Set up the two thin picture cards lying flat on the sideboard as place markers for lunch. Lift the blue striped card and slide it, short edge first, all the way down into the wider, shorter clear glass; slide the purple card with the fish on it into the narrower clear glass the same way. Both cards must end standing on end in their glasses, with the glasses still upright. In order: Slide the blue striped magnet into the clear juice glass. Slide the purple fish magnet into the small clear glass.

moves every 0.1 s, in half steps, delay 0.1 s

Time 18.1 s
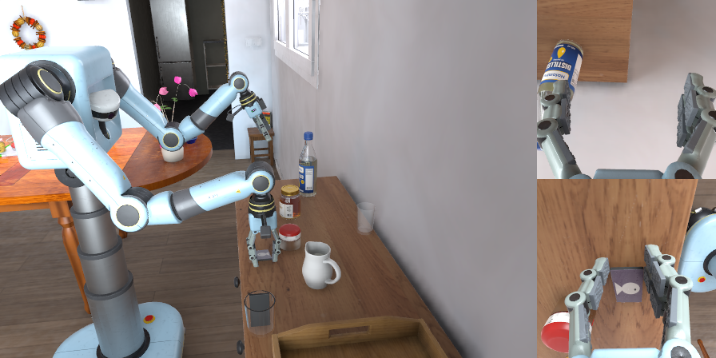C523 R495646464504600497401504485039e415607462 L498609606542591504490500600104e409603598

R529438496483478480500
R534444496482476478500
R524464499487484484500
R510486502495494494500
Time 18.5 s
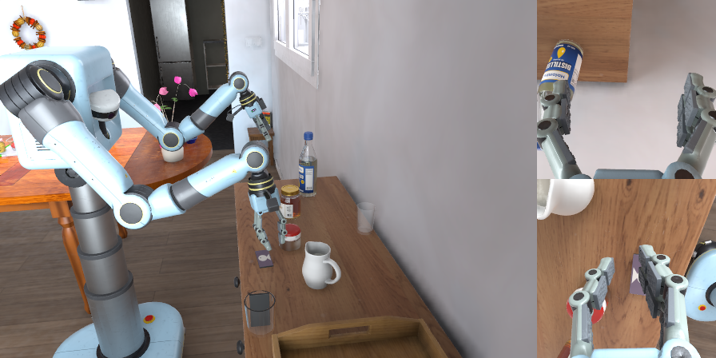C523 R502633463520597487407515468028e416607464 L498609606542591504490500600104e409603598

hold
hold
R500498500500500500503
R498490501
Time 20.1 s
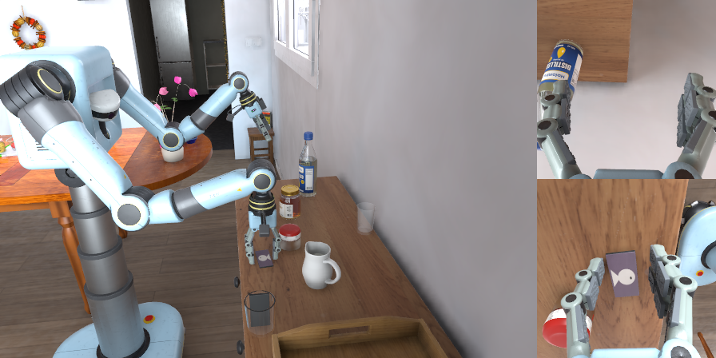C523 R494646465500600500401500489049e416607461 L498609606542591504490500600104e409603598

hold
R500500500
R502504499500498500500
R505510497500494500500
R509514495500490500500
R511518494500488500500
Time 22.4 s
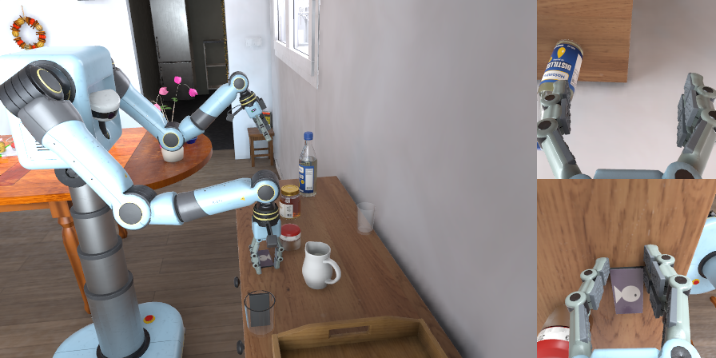C523 R496653464500600500402500481037e417606462 L498609606542591504490500600104e409603598

hold
hold
R501488497499498498500
R504476495495496496500
R511464492489492492500
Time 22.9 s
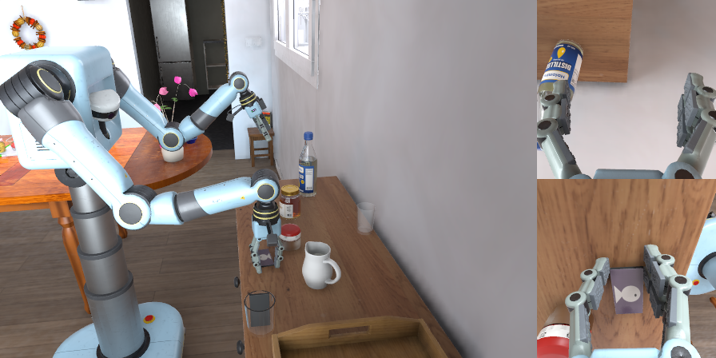C523 R497651464501600499402501480037e417606462 L498609606542591504490500600104e409603598

R520458490482488487500
R527456486476486481500
R529460487474486480500
R530460489471484479500
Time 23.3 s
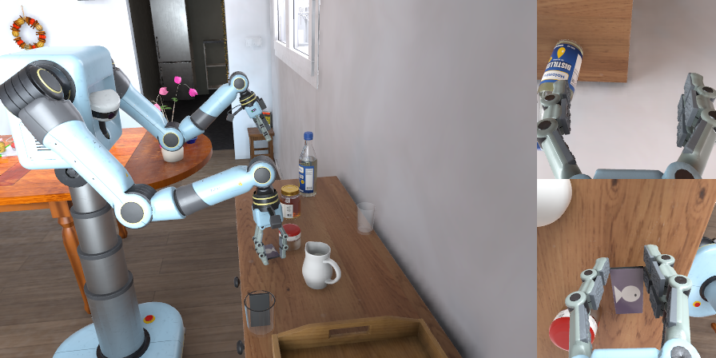C523 R501643461512598486405508471037e417607464 L498609606542591504490500600104e409603598

R531458491471484479500
R531456495473486478500
R532454497472486476500
R535452502470484477500
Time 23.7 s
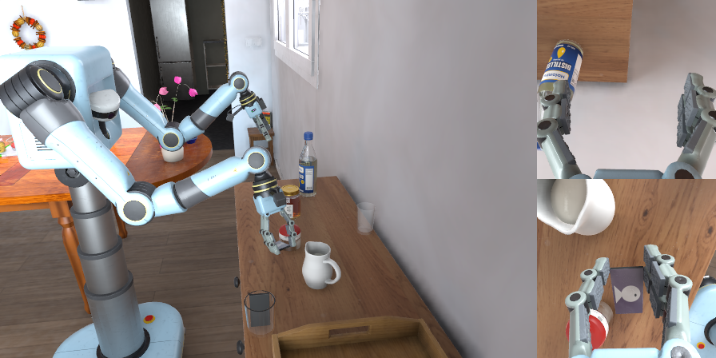C523 R508634459529590468410515459037e416608470 L498609606542591504490500600104e409603598

R538450507471484479500
R541448515473484478500
R545448522475482477500
R550448531476478476500
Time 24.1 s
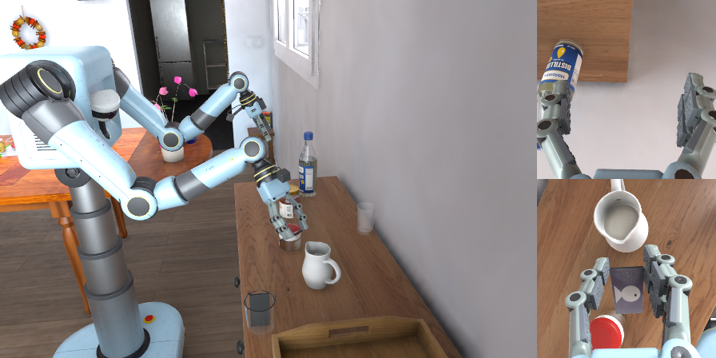C523 R516623461547576455418518445037e415608478 L498609606542591504490500600104e409603598

R555448537478476475500
R559450544481476476500
R561452552484474477500
R564454557485472476500
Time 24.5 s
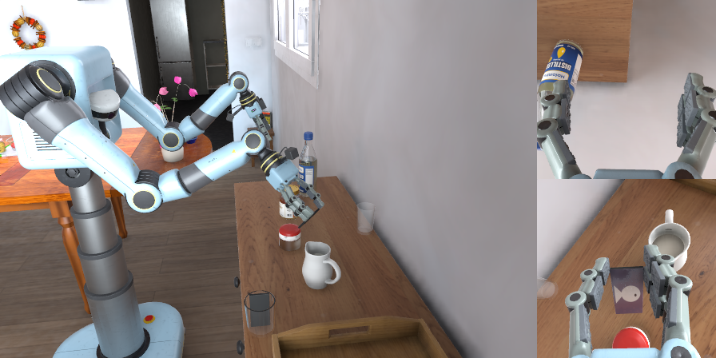C523 R528613469566560454432520429037e416606485 L498609606542591504490500600104e409603598

R565454561485470476500
R565456563485470476500
R563454564488470477500
R560454563488470477500
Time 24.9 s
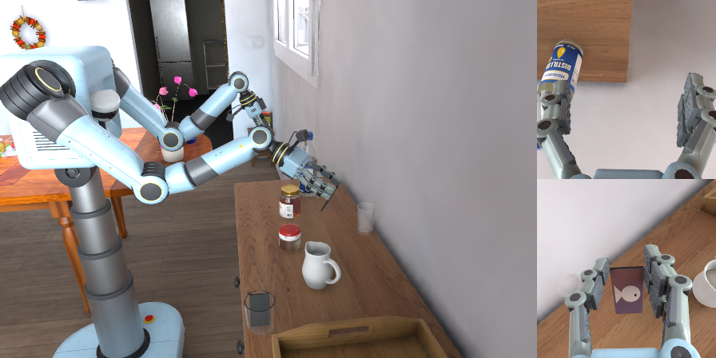C523 R542603481583542463451520415037e419603491 L498609606542591504490500600104e409603598

R559452562486470478500
R556454561484472477500
R555452557484472477500
R553450554482472478500
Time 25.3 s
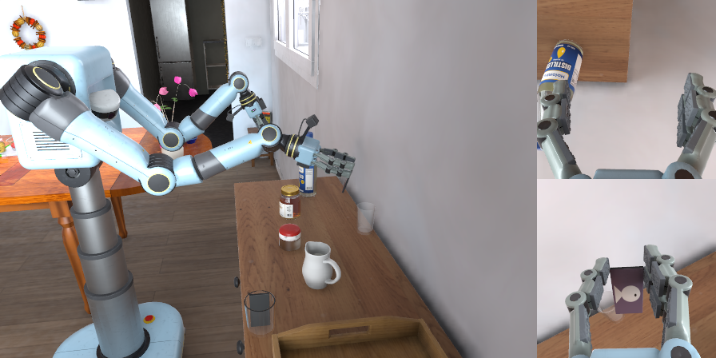C523 R555593494594525477472516405037e424598493 L498609606542591504490500600104e409603598

R551450550482474478500
R550458544483478480500
R546464537483480484500
R539476523487486489500
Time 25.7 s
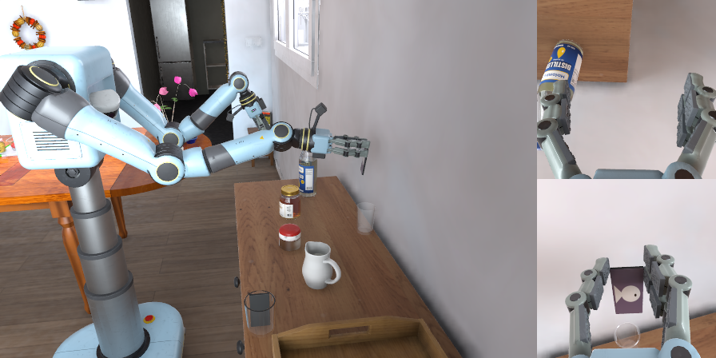C523 R566583504599508491490505401037e431590493 L498609606542591504490500600104e409603598

R529488512495492494500
R515496503497496499500
R504498500500498500500
hold
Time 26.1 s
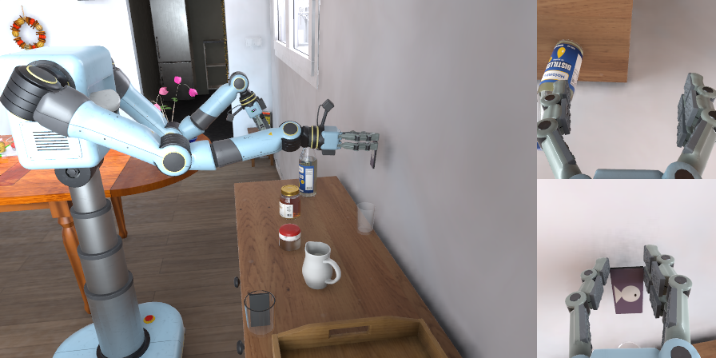C523 R571581507600504496496500400037e436584492 L498609606542591504490500600104e409603598

hold
R500502500
R500510500e500508500 L500508500e500508500
R499522498e500524500 L500522500e500522500
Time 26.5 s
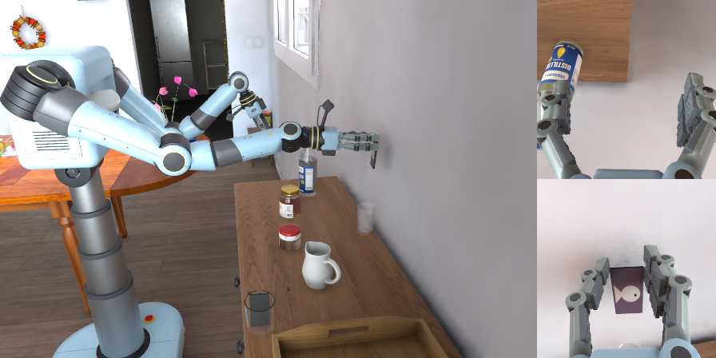C523 R571581507600503496496500400037e436584492 L498609606542591504490500600104e409603598

R499538498e500540500 L497538499e500538500
R500548500e500548500 L497548499e497546499
R500552500e500550500 L500552500e497548499
R498548501e500548500 L500548500e500546500
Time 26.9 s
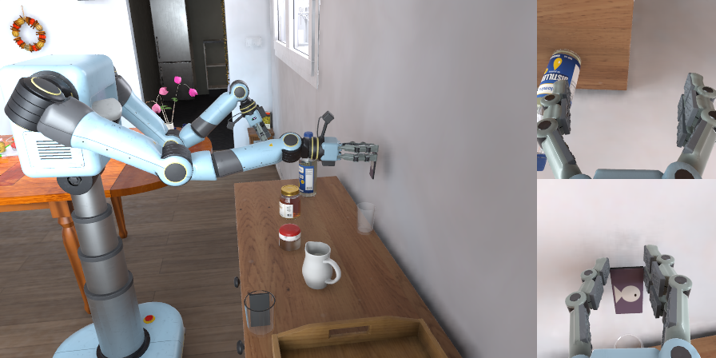C523 R571590506600504496496500400037e436591492 L498618606542591504490500600104e409610598

R498542501e500548500 L498542501e503544501
R500538500e501548502 L497538499e503544501
R500540500e501550502 L499540498e504544500
R500540500498500501500e501550502 L500542500e504544500
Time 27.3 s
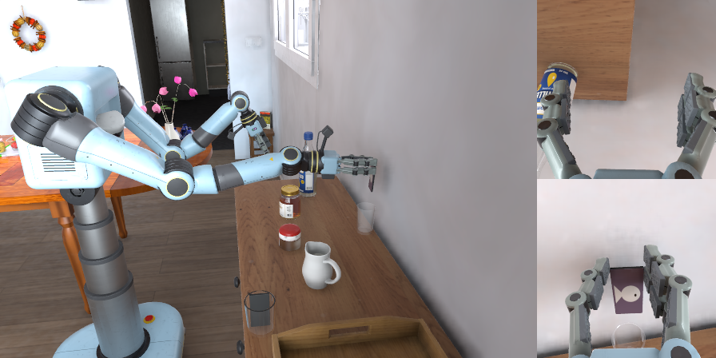C523 R571600506600504496496500400037e436601492 L498627606542591504490500600104e409620598

R498540501e500552500 L500540500e504544500
R498538501e500552500 L498538501e504544500
R497532499e501550502 L500532500e507542501
R499518498e501542502 L500520500e510534502
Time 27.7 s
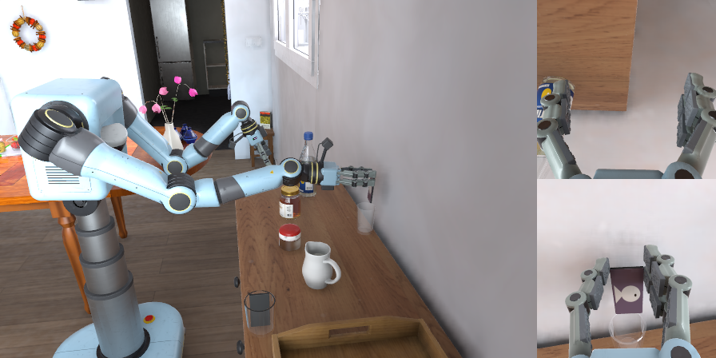C523 R571609507600504496496500400037e436612492 L498636606542591504490500600104e410630598

R500502500
R498494501501500497500
hold
hold
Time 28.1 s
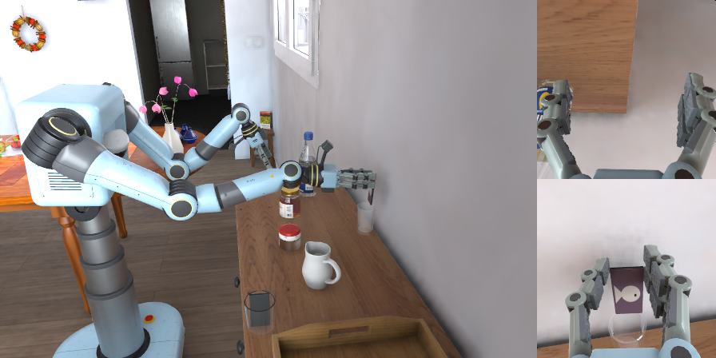C523 R571609507600503496496500400037e436617493 L498637606542591504490500600104e411634598

hold
R496506502
R495510503
R496516505
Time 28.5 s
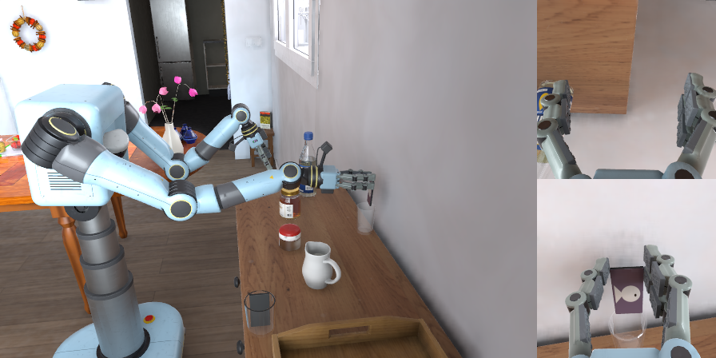C523 R571611507600503496496500400037e436618493 L498638606542591504490500600104e411634598

R496524505
R496532502
R497540499
R496544497
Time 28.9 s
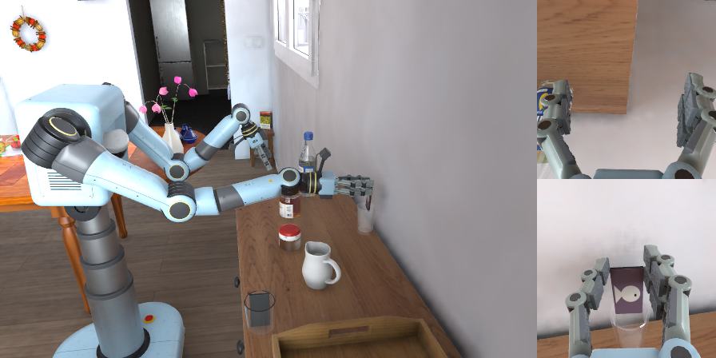C523 R570616507600503496496500400037e435619493 L498638606542591504490500600104e411634598

R497544499
R497536499
R497528499
R499520498
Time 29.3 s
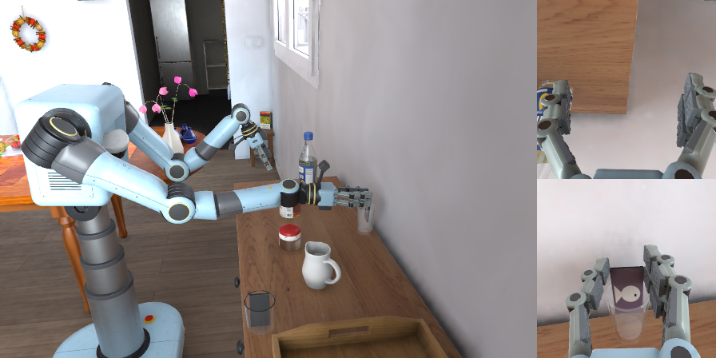C523 R570625507600503496496500400037e435620492 L498638606542591504490500600104e411634598

R500512500
R500506500
R498502501500500500511
hold
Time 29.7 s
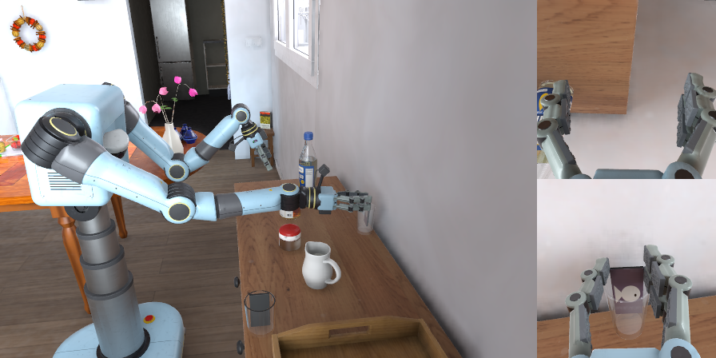C523 R570628507600503496496500400037e435619492 L498638606542591504490500600104e411634598

hold
hold
hold
hold
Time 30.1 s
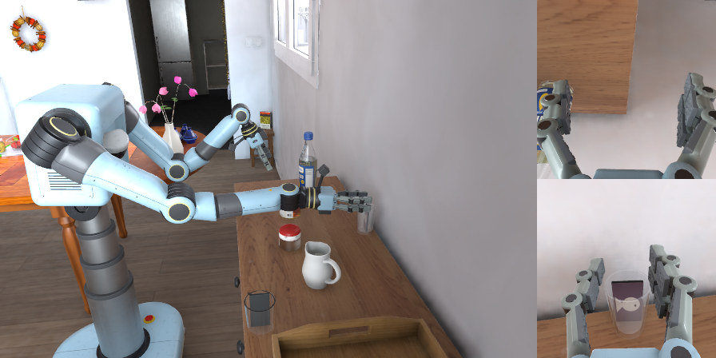C523 R570628507600503496496500400049e435619492 L498638606542591504490500600104e411634598

hold
hold
hold
hold
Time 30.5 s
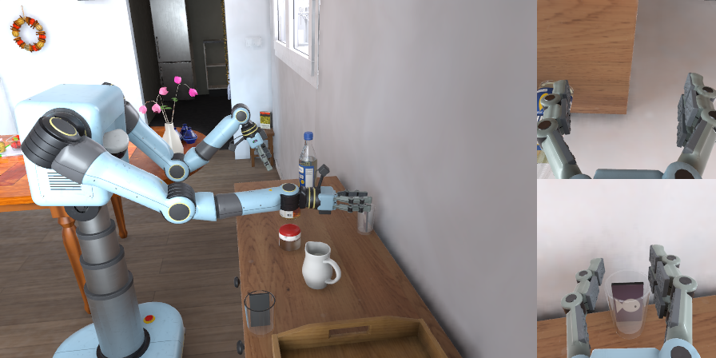C523 R570628507600503496496500400049e435619492 L498638606542591504490500600104e411634598

hold
hold
hold
hold
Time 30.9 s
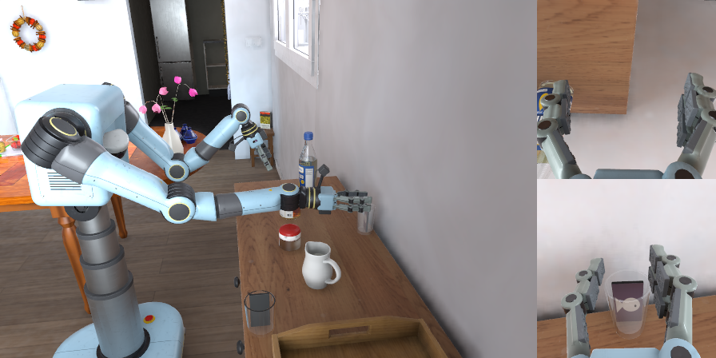C523 R570628507600503496496500400049e435619492 L498638606542591504490500600104e411634598

hold
hold
R497490499
R496478497
R491460496
